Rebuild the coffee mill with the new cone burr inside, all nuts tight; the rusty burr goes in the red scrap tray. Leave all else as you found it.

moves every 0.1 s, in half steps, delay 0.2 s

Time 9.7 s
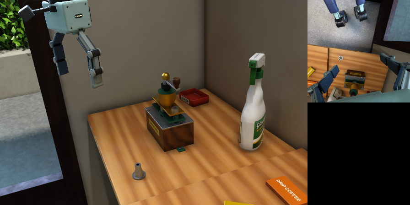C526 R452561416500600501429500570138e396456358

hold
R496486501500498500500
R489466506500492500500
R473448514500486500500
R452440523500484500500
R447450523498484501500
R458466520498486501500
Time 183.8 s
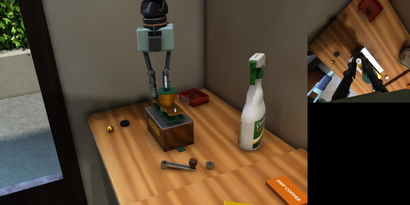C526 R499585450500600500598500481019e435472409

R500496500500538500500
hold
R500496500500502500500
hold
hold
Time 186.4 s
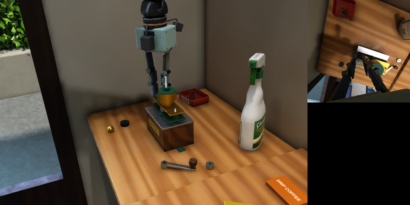C526 R499585450500600500581500442026e432473412

R498486501500444500500
R498484501500414500500
R500486503500392500500
R500492503500384503500
R500496500500382503500
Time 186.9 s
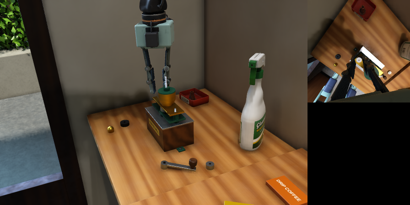C526 R499582450500600500599500489026e433471409

R500500500501382502500
R500500500501380502500
R500502500500382500500
R500502500500382500500
R500500500501382502500
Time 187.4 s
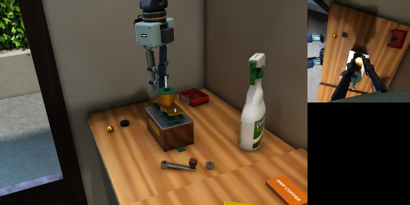C526 R499581451500600500554500584026e438470403

R500500500501382502500
R500500500500384500500
R500500500500384500500
R500500500500384503500
R500500500500382503500
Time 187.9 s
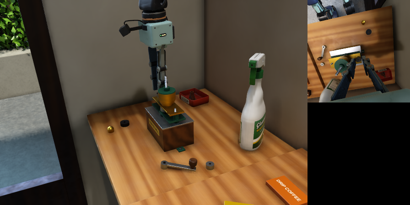C526 R499581451501600500448500586026e443470397

R500500500500380500500
R499500498500382500500
R500500500501382502500
R500500500501382502500
R500500500500382500500
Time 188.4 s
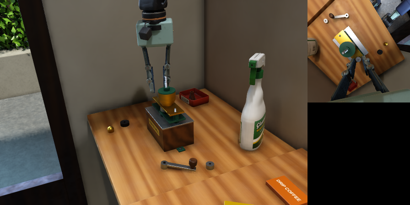C526 R499581450500600500400500492026e448471391

R500500500500382500500e526512472
R500500500501382502500
R500500500501384502500
R498500501500384500500
R500502500500384500500
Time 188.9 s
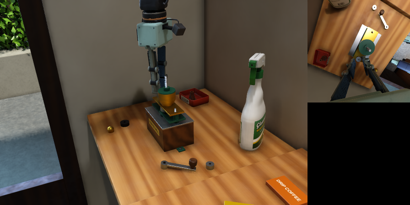C526 R499581450500600500464500407026e455474384

R502508499501384502500
R502514499501386502500
R500514497500410500500
R500510497500434500500
R499504498500466500500
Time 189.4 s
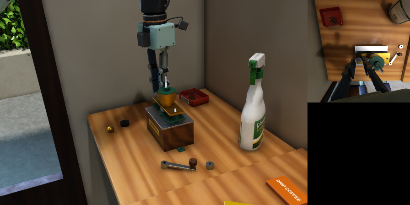C526 R499583450500600500564500424026e462480378

R500502500500490500500
hold
hold
hold
hold
R500502500
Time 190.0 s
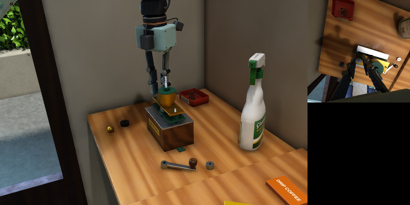C526 R499584450500600500580500440026e464482376

R500504500
hold
hold
R500500500500500500483
hold
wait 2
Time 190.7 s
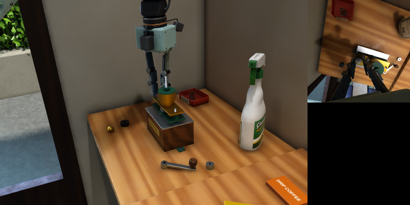C526 R499585450500600500580500440026e464482377

hold
hold
hold
R500500500500518500500
R500500500500544500500
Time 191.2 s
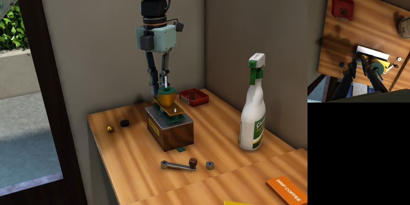C526 R499585450500600500580500440019e464482377

R500500500500574500500
R500500500500600500500
R500500500500614500500
R500500500499616498500
R499500498499618498500
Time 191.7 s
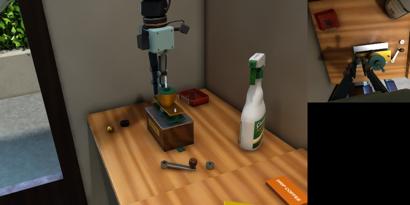C526 R499585450500600500539500408019e461479380

R499500498497620500500
R500500497497620500500
R500500497497616500500
R500500497497616500500e482492522
R500500497497618500500
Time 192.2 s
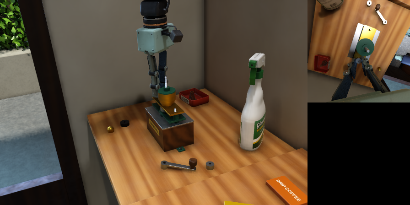C526 R499585450500600501434501425019e454474386

R499500496497618500500
R499500496497616500500
R498500497498620501500
R498500497498618501500
R498500497497616500500
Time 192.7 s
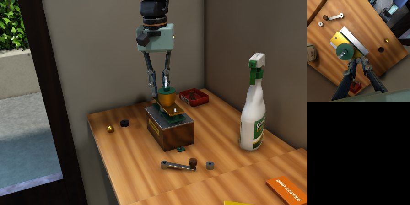C526 R499585450500600501403500526019e448472393

R498500497498616501500
R498500497498618501500
R498500497498618501500
R496500498498616501500
R497500500497618500500
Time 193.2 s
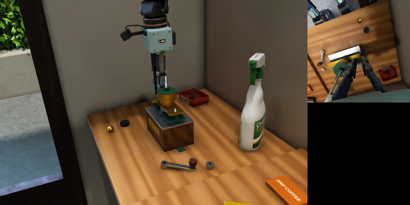C526 R499585450500600501480499598019e442471399

R497500500497618500500
R497500500497618500500
R497500500499618498500
R497500500499618498500
R497498500500618500500
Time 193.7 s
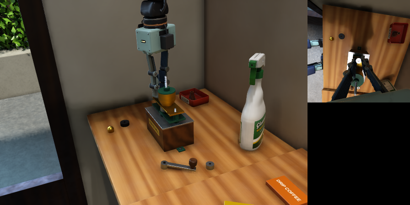C526 R499585450500600500579500561018e437471406

R498498501500616500500e485506520
R500498500499618498500
R500498500499618498500
R500500500500480500500
hold
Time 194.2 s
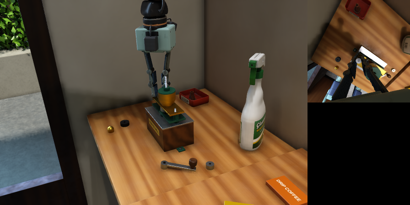C526 R499585450500600500590500457019e432473412

hold
hold
hold
R500500500500526500500
R500500500500550500500
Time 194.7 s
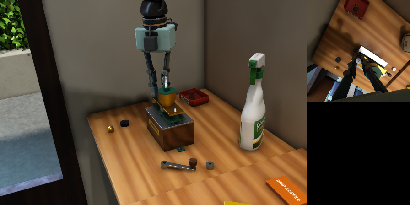C526 R499585450500600500594500465018e432473412

R500500500500542500500
hold
hold
R498500501500504500510
R500496503500504500508
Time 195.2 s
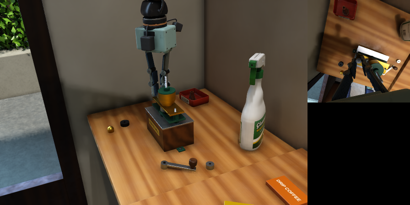C526 R499585450500600500583500444018e431473413

R500476503
R500452500500498500500
R502426496500486500500
R505408491500472500500
R513410477501446502500
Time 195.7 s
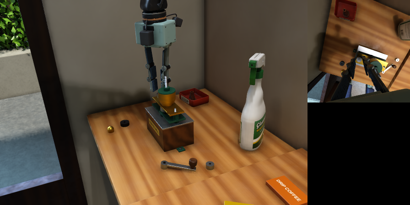C526 R499580450500600500582500443027e430471412

R522422463501420502500
R532450444500408500500
R540480428498406501500
R544510420498406501500
R546532419501406502500
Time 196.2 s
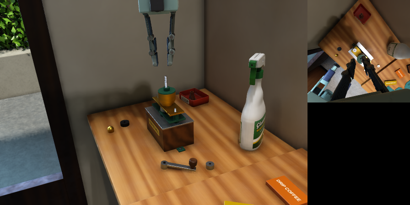C526 R503558442500600501600500498027e429465401

R542548421501404502500
R542556427500406500500
R538562432500406500500
R538568432500404500500
R535572434502406499500
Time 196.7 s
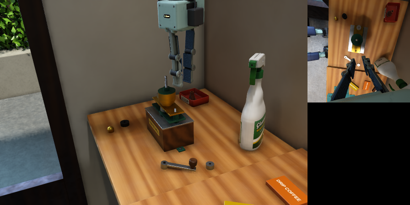C526 R515567421499600500565500576027e439466392

R532574440502406499500
R530580444502404499500
R527584453500408500500
R518574468500424500500
R511564481502442499500
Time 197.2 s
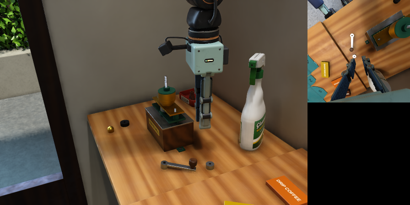C526 R525588404499600501482499598027e453473383

R504542492500468497500
R500522497
R498506501
R500502500
hold
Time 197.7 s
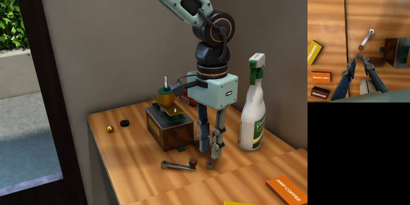C526 R527602399500600500441499581027e461479379

R500500500
R499502498500500500506
R499514498
R499528498
R499534498
R500530500
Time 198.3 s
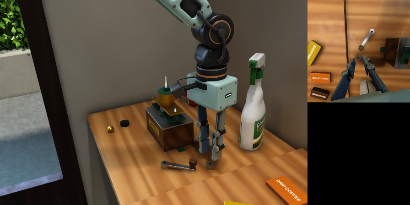C526 R527604398500600500441500581032e461480379

R500522500
R500516500
R500510500
R500502500
hold
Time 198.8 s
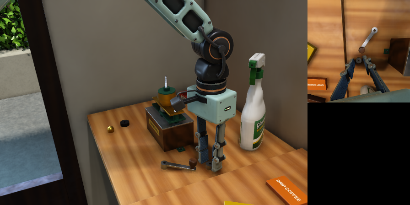C526 R527611398500600500441500581033e464483380

hold
R500500500500502500477
hold
hold
hold
